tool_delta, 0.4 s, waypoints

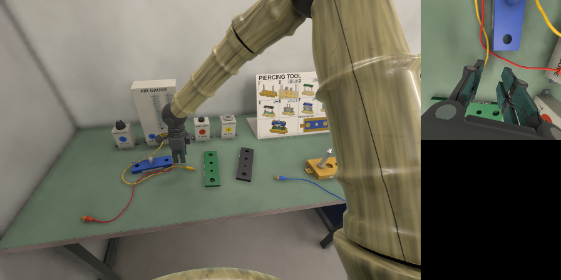R -132 548 547, -5 99 14, 1 -14 99, 34. Base. Camera 622, 0 64 77, 100 0 0

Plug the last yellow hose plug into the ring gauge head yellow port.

R478485512501498527500 B500500500
